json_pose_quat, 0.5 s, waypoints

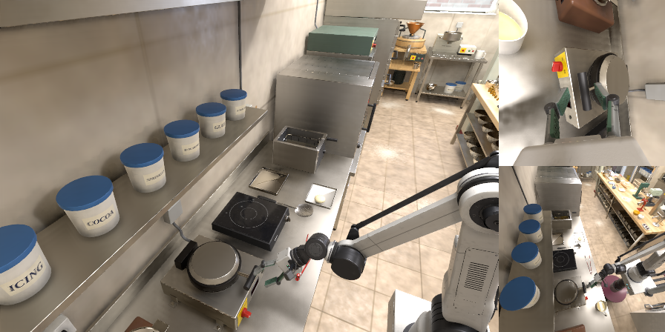R 618 50 1078, 65 33 -69, 72 0 69, 51. Camera 407 601 1976, 36 -75 -56, -90 -43 0
{"arm": {"position": [0.618, 0.050, 1.078], "rotation": [0.150, 0.604, 0.692, 0.367], "gripper": 0.051}}

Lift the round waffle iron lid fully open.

{"arm": {"position": [0.668, 0.075, 1.026], "gripper": 0.042}}
